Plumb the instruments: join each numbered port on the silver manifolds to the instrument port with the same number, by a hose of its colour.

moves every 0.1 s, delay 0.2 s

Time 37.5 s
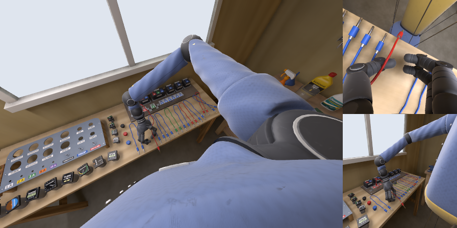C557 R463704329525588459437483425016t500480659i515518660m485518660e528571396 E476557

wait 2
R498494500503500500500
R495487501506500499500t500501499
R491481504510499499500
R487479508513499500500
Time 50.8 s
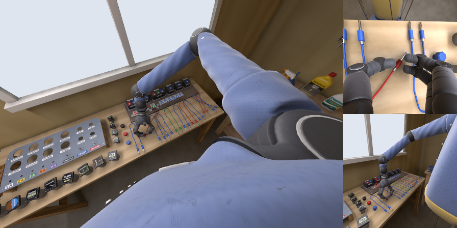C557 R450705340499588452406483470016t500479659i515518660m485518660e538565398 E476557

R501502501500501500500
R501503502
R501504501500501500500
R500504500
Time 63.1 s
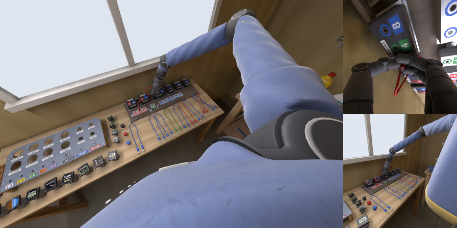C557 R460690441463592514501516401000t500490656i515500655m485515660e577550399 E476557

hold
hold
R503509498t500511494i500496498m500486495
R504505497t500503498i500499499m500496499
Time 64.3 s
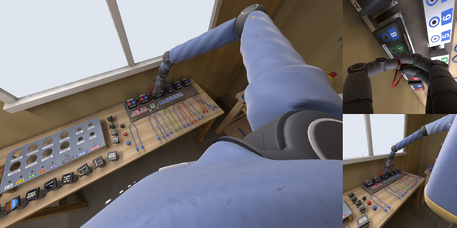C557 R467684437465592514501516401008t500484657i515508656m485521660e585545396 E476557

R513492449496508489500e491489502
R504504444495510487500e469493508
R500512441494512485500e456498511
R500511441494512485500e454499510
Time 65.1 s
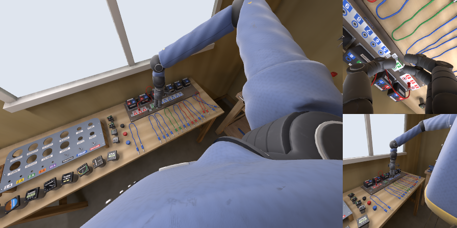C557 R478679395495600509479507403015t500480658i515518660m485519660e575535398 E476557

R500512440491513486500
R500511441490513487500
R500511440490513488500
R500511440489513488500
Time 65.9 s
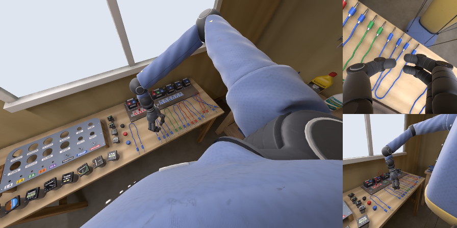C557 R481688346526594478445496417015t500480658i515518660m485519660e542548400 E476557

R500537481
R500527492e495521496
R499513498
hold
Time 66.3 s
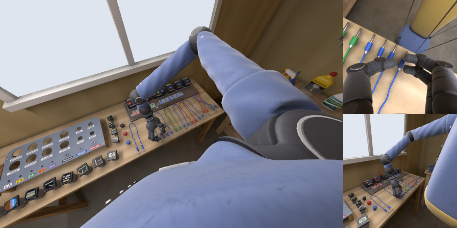C557 R481702334531589467437493422015t500480658i515518660m485519660e537564398 E476557

hold
hold
hold
hold
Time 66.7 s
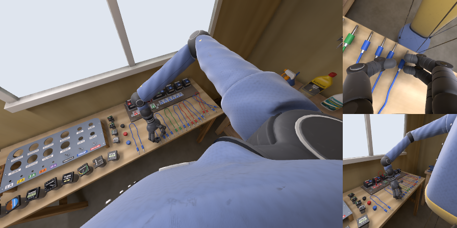C557 R481705334530590467437493422015t500480658i515518660m485519660e536567398 E476557

R498499498503500502500
R497499497506499504500
R496499496508498505500
R496499496508498504500
R497499497505499503500
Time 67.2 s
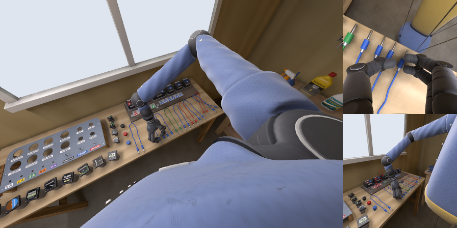C557 R480705334529591470438494422015t500480658i515518660m485519660e536567398 E476557

hold
hold
hold
hold
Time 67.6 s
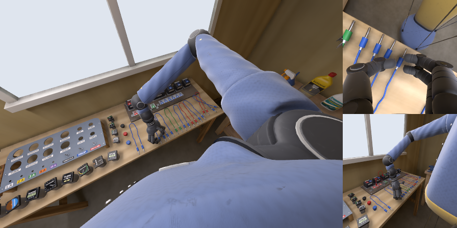C557 R479706333524595478439497420015t500480658i515518660m485519660e536566398 E476557

hold
R499500499
R500501499
R500503499500499499500
R500504499
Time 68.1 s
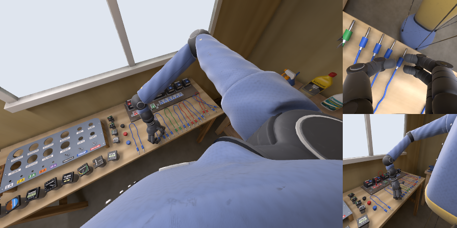C557 R479706333524595478439497420015t500480658i515518660m485519660e536567398 E476557

R499504499500500500500
R499504499
R500504498
R500504498
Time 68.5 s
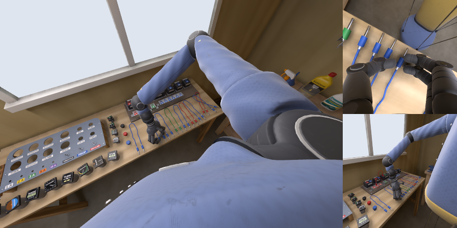C557 R479708333525594478440498420015t500480658i515518660m485519660e535568398 E476557

R499503499
R499503499
R500498499m500500501
Rm500501502
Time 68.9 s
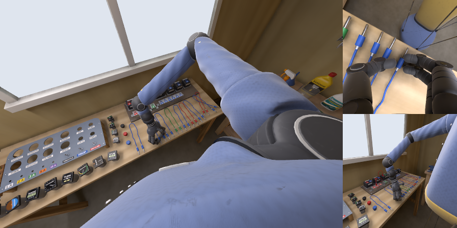C557 R479709333525594478440497420015t500480658i515518660m485518659e535569397 E476557

hold
hold
hold
hold
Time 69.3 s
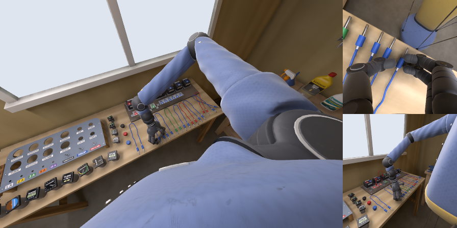C557 R479709333525594478440497420015t500480658i515518660m485519660e535569397 E476557

hold
Rt500505500i500495500m500495500
hold
R499500500i500495500m500495500
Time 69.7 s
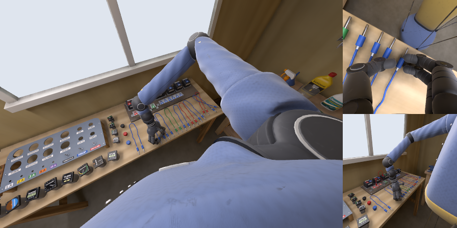C557 R479709333525594478440497420015t500480658i515518660m485518660e535569397 E476557

Rt500503500i500495500m500495500
Rt500503500i500500501m500495500
R500500499t500501499i500499500m500498500
Rt500506497i500496498m500495498
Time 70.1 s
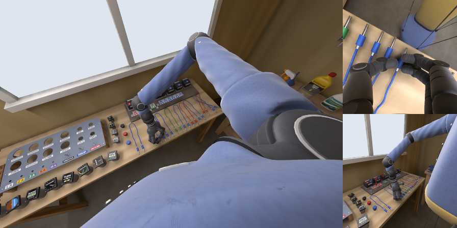C557 R479709334525594478440497420005t500485659i515512660m485513660e535569397 E476557

Rt500509494i500493496m500492496
Ri500493496
Rt500509494i500494497
R500499500m500492496
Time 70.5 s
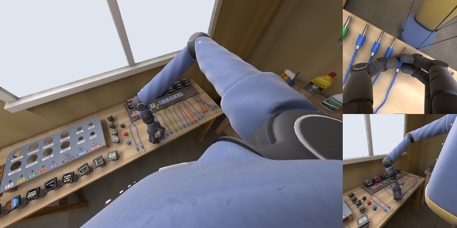C557 R479709334525594478440497420003t500485659i515510659m485513660e535569398 E476557

hold
R500500499t500508495i500496498m500493497
Rt500507496i500497499
R500501498
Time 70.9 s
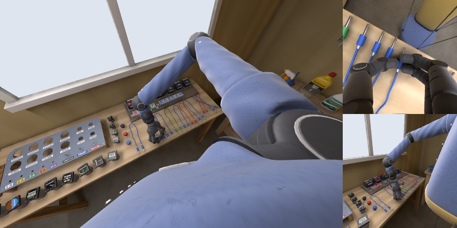C557 R479709334525594478440497420003t500486659i515509658m485513660e536569397 E476557

Rt500508495i500496498
R500500498t500509495i500495498m500492497
hold
Rt500510494m500491496
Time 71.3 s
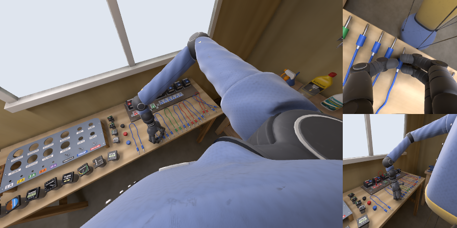C557 R479709334525595478440497420003t500485659i515509659m485513660e536569398 E476557

hold
hold
R500488499501501500500
R499474499502502501500
R496459503504504503500t500508495m500492497
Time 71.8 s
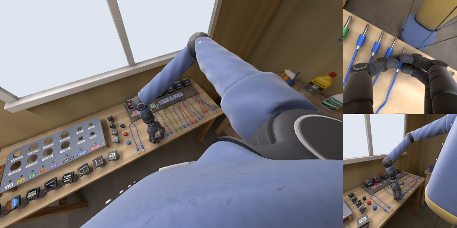C557 R479709334525595478440498420003t500486659i515509659m485512660e536569397 E476557

R492452509507506504500t500507496i500497499m500493498e513465505
R482456521510509505500m500493497e509464504
R473467531511511506500t500509495i500496498m500492496e504470502
R467474538512512506500t500510494i500495497
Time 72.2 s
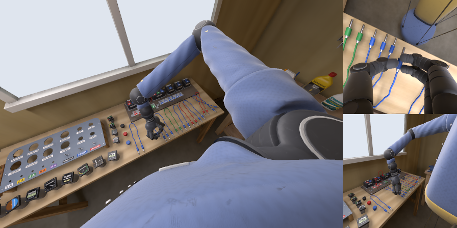C557 R477692337518597485434500425003t500485659i515509659m485512661e540559399 E476557

R466476540513512506500m500491495
R466476540514512505500m500492496
R467477539515512504500m500491495e482478498
R467477538515512504500e475478496
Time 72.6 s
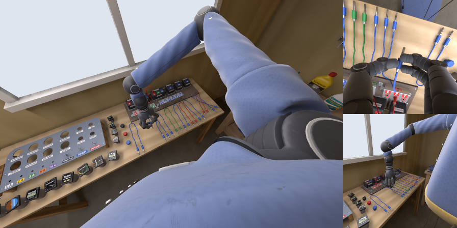C557 R465682352509600498423505436002t500486659i515509659m485512661e540547400 E476557

R466477539516512503500e469468494
R467478538515512502500e460465490
R467477538515512502500e459469488
R466476539515513501500e461479488
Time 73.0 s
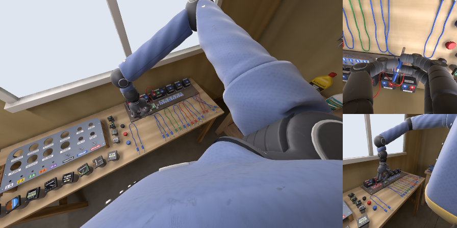C557 R449672371505598520412514455002t500486660i515509659m485512661e529536398 E476557

R466478539516513501500e459488487
R466482541516513500500e453493484
R467489543516513499500
R468503545516513498500
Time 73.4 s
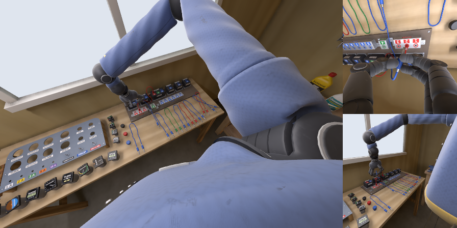C557 R435662389509592538405519476002t500486660i515509659m485512661e512526393 E476557

R471516545515512497500e446524479
R476530539512509497500e445521475
R482539532508505498500e456526479
R488536521505502500500e475528488
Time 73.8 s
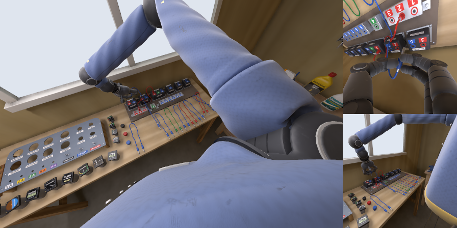C557 R423665409520582553403525498002t500486660i515509659m485512661e492529385 E476557

R494527512
R499515504
hold
R500500498t500509494i500496498m500492495
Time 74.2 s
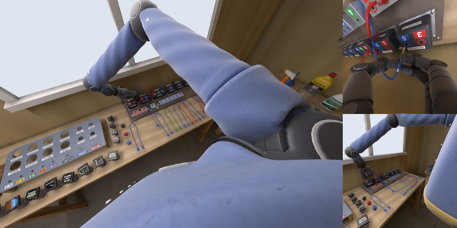C557 R419678418523579557404526504002t500486659i515509659m485512661e480538379 E476557

Rt500507495i500497499m500493496
hold
hold
hold
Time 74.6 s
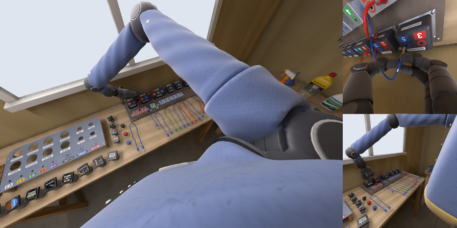C557 R419678418523579557403526503002t500486659i515509659m485512661e479539379 E476557

hold
hold
R499502500
R498506501
R498508502
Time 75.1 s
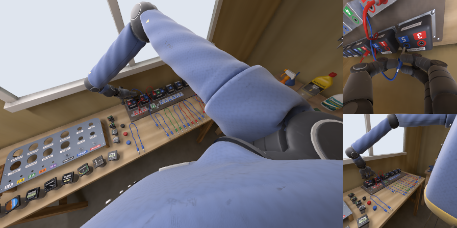C557 R419679418523579557403526503002t500485659i515509659m485512661e479540379 E476557

R498507503
R499506503
R500504503
R501503502
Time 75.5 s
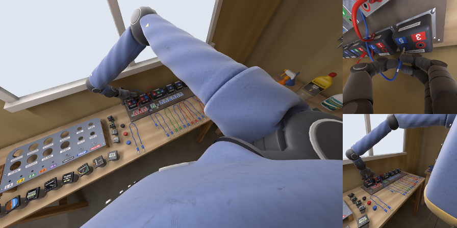C557 R418682419523579557403526503002t500486659i515509659m485512661e479543379 E476557

R501502502
hold
hold
R499499498
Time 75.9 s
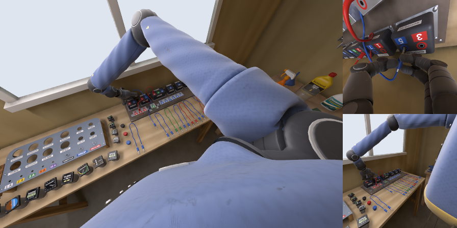C557 R418684421523579557403526503002t500485659i515508659m485512661e479544379 E476557

hold
R499498494i500500501
R500496491
R499495490
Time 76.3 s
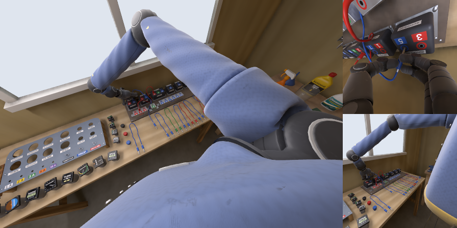C557 R418684421523579557403526503002t500486659i515507658m485512661e479544379 E476557

R499496490
R499498490i500498498
R499499490t500505497i500500499m500494497
R499500491
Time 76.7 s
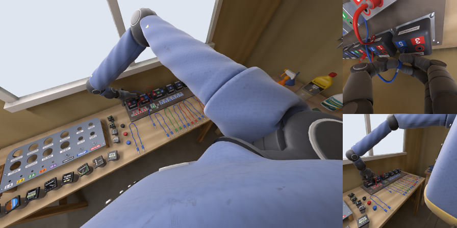C557 R418683417523579557403526503002t500486659i515507659m485513661e479543378 E476557

R499501492t500504497
hold
Rt500505497
hold
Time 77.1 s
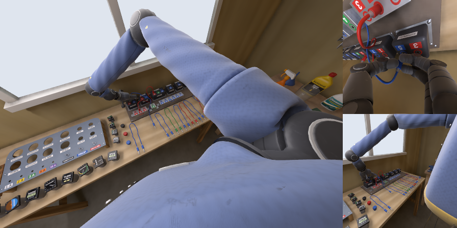C557 R418684414523579557403526503002t500486659i515507658m485514661e478544378 E476557

hold
R500499498t500507496i500498499m500492496
R500501498t500510494i500496498m500490495
R500503498
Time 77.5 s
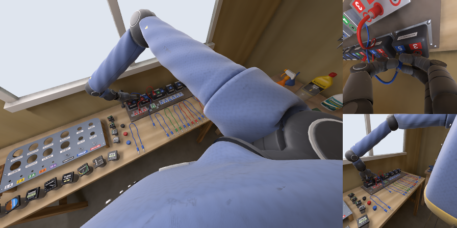C557 R418684414523579557403526503002t500486659i515507658m485514661e478544378 E476557

R500504498t500512492i500496497m500487493
R500505498t500514491i500496497m500485492
R500506498t500516489i500495497m500484491
R499506498t500517489i500495498m500482490
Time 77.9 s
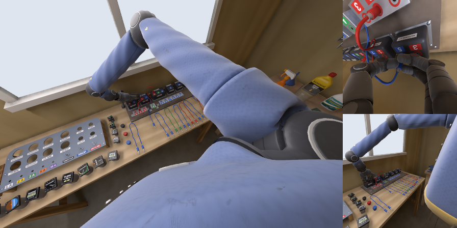C557 R418685414523579557403525503000t500486659i515503655m485514661e478545378 E476557

R499508498t500519487i500494497m500480489
R499507498497500500500m500479488
R499506497492500502500t500520486i500493496m500478488
R500507497489500504500
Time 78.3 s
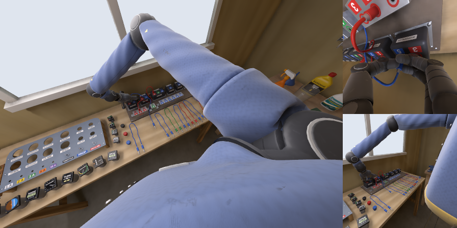C557 R418687415523579557403526503000t500487658i515500655m485514661e477547378 E476557

R500508497487500505500
R499509497487500505500
R498509496487500505500
R498510496489499504500
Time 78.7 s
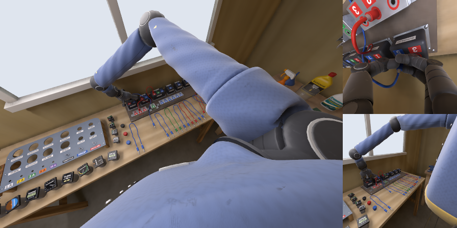C557 R418688415518587545402520500000t500488658i515499655m485514661e485546383 E476557

R499511497
R500512497
R500512497499500499500
R500511498
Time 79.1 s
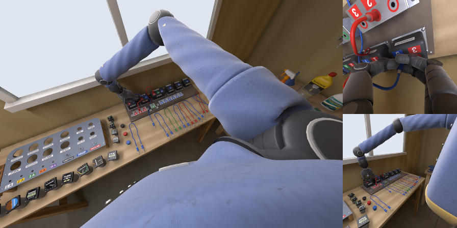C557 R417690415514592536401515498000t500488657i515499655m485514661e492547387 E476557

R500512498
R501513499499500499500
hold
hold
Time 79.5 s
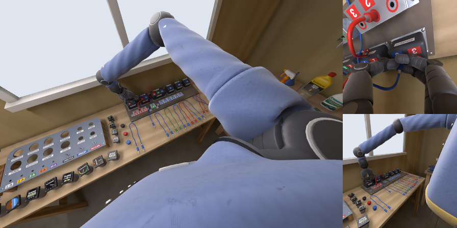C557 R418691416513593535401515498000t500488657i515499654m485514661e493548388 E476557

R500508498t500515491i500496498m500483492
R500504497t500505497i500499499m500494497
R500503497t500499500i500501500m500501500
R500502497500499498500t500498500i500503500m500502500
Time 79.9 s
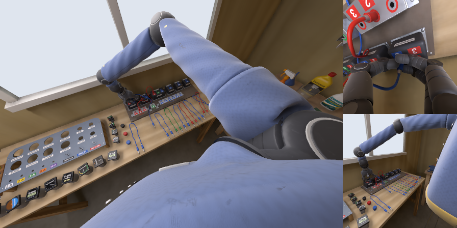C557 R418691416513593535401515498000t500488657i515499654m485514661e494548388 E476557

R501501497499495497500t500497500i500505500m500503500
R501499497497491496500t500496500i500506501m500504500
R500496497495485494500t500494501i500516505m500504499
R499493497494480492500i500519507e496498499
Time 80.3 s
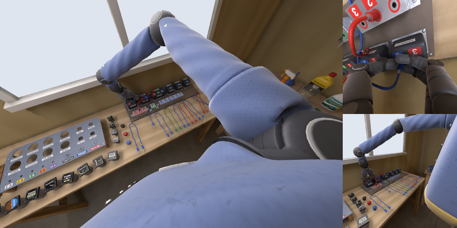C557 R418690415514593534402517494001t500485657i515501653m485517661e494547387 E476557

R499491498494478491500t500499501i500519506m500499499e498501500
R499491499495478491500i500508503e496500499
R499491499495479491500i500500501e491494496
R499491499496479491500i500496500
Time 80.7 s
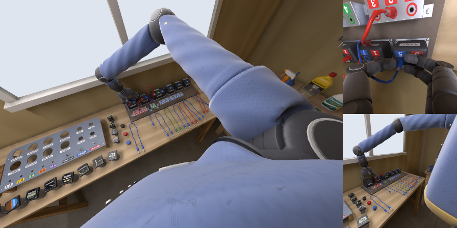C557 R419688414515594530410525465017t500480658i515521660m485519660e495545387 E476557

R499492499497479490500t500500501
R499492499497479490500
R498492499498479490500
R499492499499481490500
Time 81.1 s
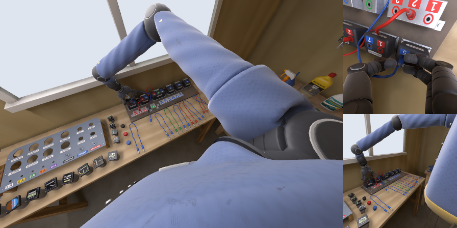C557 R418686415518594529426533441015t500481658i515518660m485518660e490542385 E476557

R499493499500485492500
R499495499501490495500
R500496499501495497500t500501499
Re493501496
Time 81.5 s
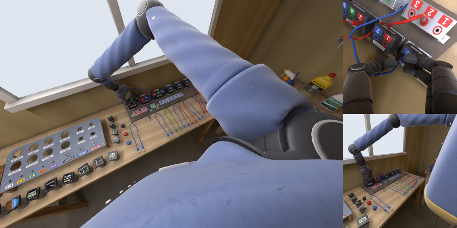C557 R418683415523592533452540422015t500481659i515517660m485518660e485538382 E476557

R499498499
R499499499500500500500
Rt500504499i500496500m500496500
R500498500t500505500i500495500m500495500
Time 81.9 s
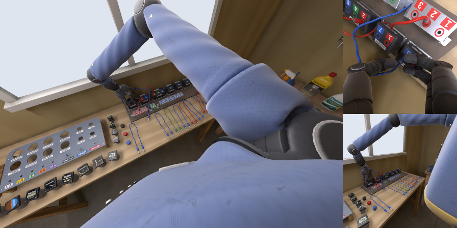C557 R418682415523591534454541421014t500481659i515517660m485518660e483536381 E476557

R500497502500500501500i500495500m500495500
R501497503t500504500i500495500m500495500
R501498504500500501500t500504499i500495500m500495500
R500498503t500504499i500495500m500495500
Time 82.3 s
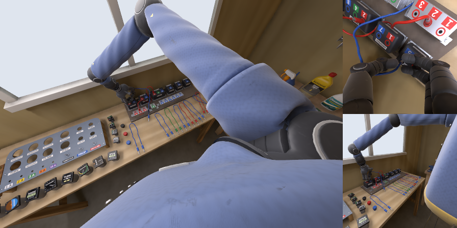C557 R418682416522591534454541421005t500485659i515513660m485513660e484536381 E476557

R500498502t500504500i500495500m500495500
R500500500t500504500i500495500m500495500
R500502499t500504500i500495500m500495500
R500504499t500504500
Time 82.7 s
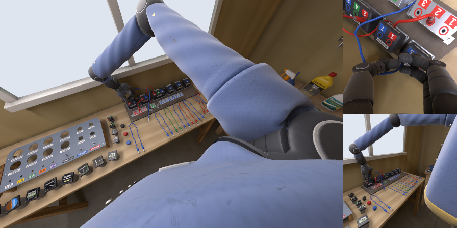C557 R419682417522592534454540421000t500490659i515507660m485508660e485536382 E476557

R500505499t500504500
R500505498t500503498i500496498m500496498
R500504498t500511492i500489494m500490494
R500505498t500518486i500483489m500485490
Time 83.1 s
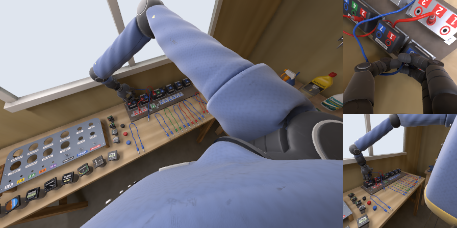C557 R419684418522592534454540421000t500492660i515505661m485504661e485537382 E476557

R500506498t500519485i500483488m500485489
R499506497t500518487m500488491
R499507497501500500500m500489493
R499509497502500499500
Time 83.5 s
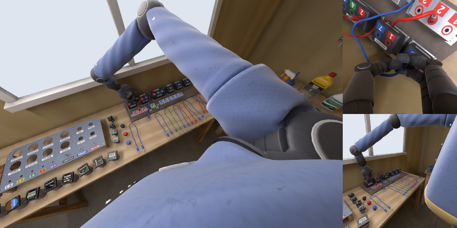C557 R419685418522592534453540421000t500494656i515501659m485498656e485539382 E476557

R500510497i500486491
R500509496502499499500
R500508496
hold
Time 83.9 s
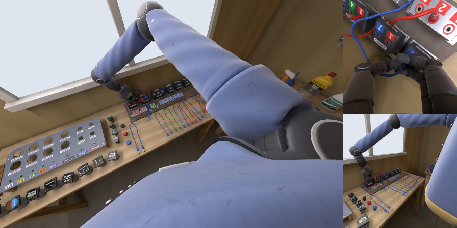C557 R419686419522591535453541422000t500494656i515500658m485498656e484540382 E476557

hold
R500505496t500515490i500489493m500492495
R500502496t500504497i500501498m500503500e501512501
R499502494t500491501i500513501m500516503e502515502
R498501493t500487503i500516502m500520504e501514501
